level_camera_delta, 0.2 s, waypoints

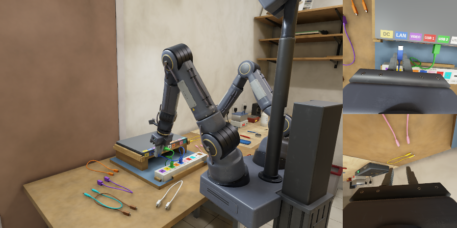R 239 417 1423, -18 64 75, -98 -5 -19, 35. L -60 432 1046, -22 95 20, 69 0 73, 14. Base. Camera 543, 0 21 98, 100 -2 0

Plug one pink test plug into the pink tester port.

R499551511508487496500 L500500500500500499486 B501500500
